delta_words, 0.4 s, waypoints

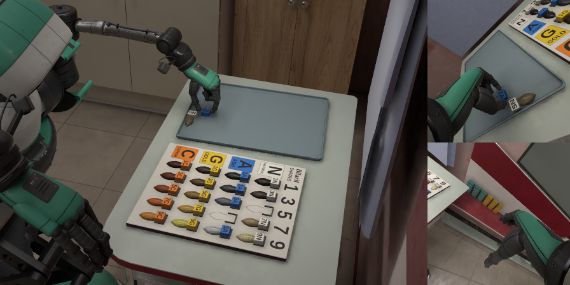R -197 622 549, 0 100 0, 97 0 -26, 96, tips 15 -12 123, 21 106 124, 4 106 125, -13 107 122, -28 104 102. L -1 923 1333, 4 100 0, -96 4 28, 15, tips 15 -25 124, 15 -68 126, 6 -44 74, -10 -40 66, -21 -39 59. Base. Camera 950, 1 62 79, 100 -2 0

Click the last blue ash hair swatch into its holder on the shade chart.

R right 0 tipaway 0 L left 1 down 5 tipaway 0 close 15t500494500i501510498m500500500r500500500l500500500 B500500500
